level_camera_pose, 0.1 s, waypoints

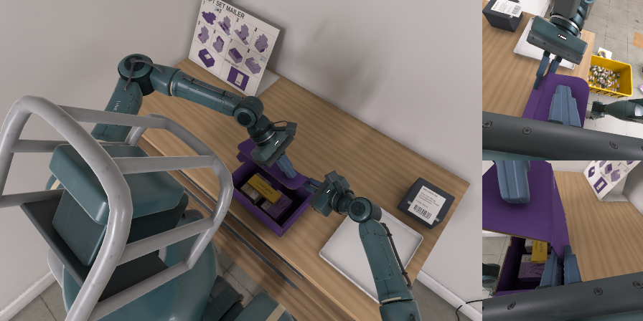R 174 792 438, -54 50 68, 63 -29 72, 6. L 122 712 423, 54 74 -41, -62 2 -78, 0. Base. Camera 1811, -1 84 55, 100 2 0
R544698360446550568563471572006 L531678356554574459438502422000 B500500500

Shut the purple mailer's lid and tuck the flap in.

R539700355455544578556445562000 L523693348560574470455500411000
